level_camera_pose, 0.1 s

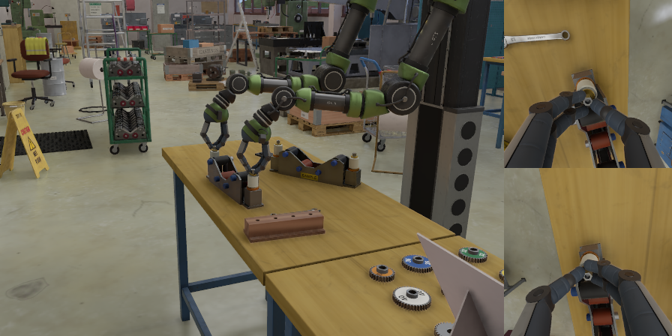R -137 470 1755, -8 100 -2, 93 8 35, 2, tips 0 -13 145, 12 3 144, -12 10 146. L 1 470 1479, -10 99 1, -99 -10 -13, 3, tips 0 12 145, 12 -12 147, -12 -6 145. Base. Camera 595, 0 30 95, 100 0 0
R466618689492600498593508535002t500500500i500500500m500500500 L500617620490599501401490487003t500500500i500500500m500500500 B500500500

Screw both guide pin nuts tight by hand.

R466617689492600498593509535001 L500618620490599501401490487002
